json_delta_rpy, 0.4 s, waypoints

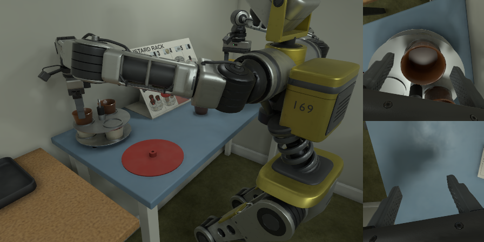R 366 -260 170, 0 0 -100, 96 29 0, 70. L 543 378 115, 0 0 -100, 93 -37 0, 87. Base. Camera -244 647 463, 64 -61 -46, -69 -72 0

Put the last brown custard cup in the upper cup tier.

{"right": {"position": {"x": 1.1, "y": -42.4, "z": 0.0}}, "left": {"position": {"x": -21.0, "y": -7.6, "z": 70.0}, "rotation": {"roll": -0.2, "pitch": 0.1, "yaw": 0.8}}}
